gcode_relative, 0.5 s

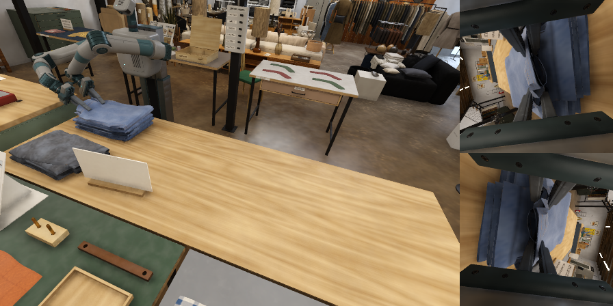R 618 31 941, -6 83 -56, 2 56 83, 12. L 513 36 940, 15 81 -56, -4 -56 -82, 18. Base. Camera 1515 1188 1617, -77 -21 -61, -32 94 8

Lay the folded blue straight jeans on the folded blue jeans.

T1 G91 G1 X-1.6 Y-20.6 Z2.3 A-0.2 B0.5 C0.1 S50.3
T2 G91 G1 X-0.3 Y-22.3 Z2.5 A0.2 B-0.4 C0.4 S50.0
